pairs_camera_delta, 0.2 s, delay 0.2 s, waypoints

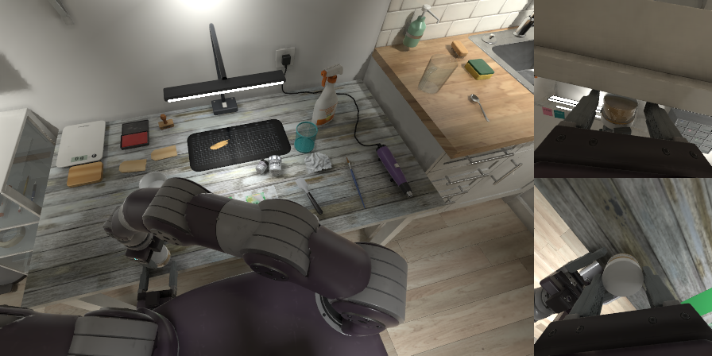R -327 222 808, -1 54 84, 15 -83 53, 62. L -326 272 837, -11 -84 54, -99 9 -6, 72. Camera 873, 0 -54 -84

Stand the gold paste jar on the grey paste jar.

R: position x=+50 y=-25 z=-20 rotation rx=-0.1 ry=-0.1 rz=-0.5 grip=-10 | L: position x=+0 y=+6 z=-13 rotation rx=+0.0 ry=+1.7 rz=+2.5
